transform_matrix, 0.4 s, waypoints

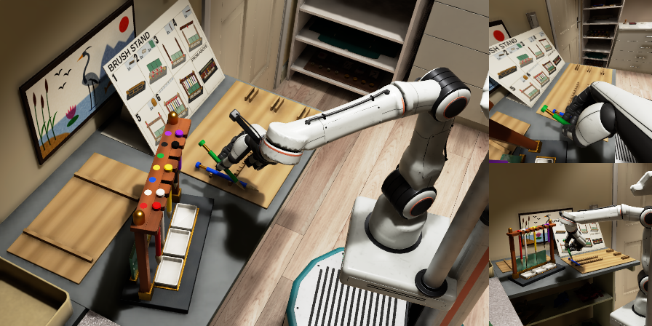R 548 169 1046, 59 10 -80, -10 -97 -20, 5, tips 22 54 176, 34 80 178, 9 80 178, -14 60 80, -31 59 72. Base. Camera 295 1187 2159, 13 -67 -73, -96 -26 7
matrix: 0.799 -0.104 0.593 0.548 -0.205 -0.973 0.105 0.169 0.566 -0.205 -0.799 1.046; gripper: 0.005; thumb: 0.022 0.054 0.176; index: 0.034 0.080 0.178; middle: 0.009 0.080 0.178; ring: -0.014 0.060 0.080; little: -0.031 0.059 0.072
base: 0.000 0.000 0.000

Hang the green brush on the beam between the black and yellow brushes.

matrix: 0.484 -0.071 0.872 0.540 -0.127 -0.992 -0.011 0.244 0.866 -0.105 -0.489 1.090; gripper: 0.000; thumb: 0.024 0.082 0.164; index: 0.031 0.066 0.173; middle: 0.007 0.064 0.171; ring: -0.015 0.060 0.079; little: -0.030 0.059 0.072
